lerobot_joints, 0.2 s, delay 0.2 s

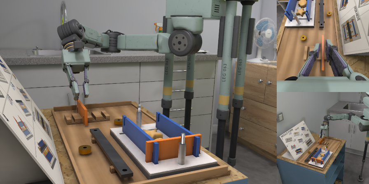R joints 88 86 -82 111 -65 63 -38, 707 -109 898, 38 58 -72, 84 -55 0, 17. Torso joints 621. Base. Camera 1311 523 1095, -80 -56 -22, -57 82 2
{"j1.pos": 88.1, "j2.pos": 86.2, "j3.pos": -82.0, "j4.pos": 111.5, "j5.pos": -64.9, "j6.pos": 62.6, "j7.pos": -37.9, "grip.pos": 15, "t1.pos": 620.7, "forward.pos": 0.0, "left.pos": 0.0, "turn_left.pos": 0.0}

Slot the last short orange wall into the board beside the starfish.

{"j1.pos": 88.5, "j2.pos": 85.3, "j3.pos": -83.3, "j4.pos": 111.8, "j5.pos": -65.9, "j6.pos": 62.0, "j7.pos": -38.5, "grip.pos": 15, "t1.pos": 620.6, "forward.pos": -0.1, "left.pos": 0.1, "turn_left.pos": 0.0}
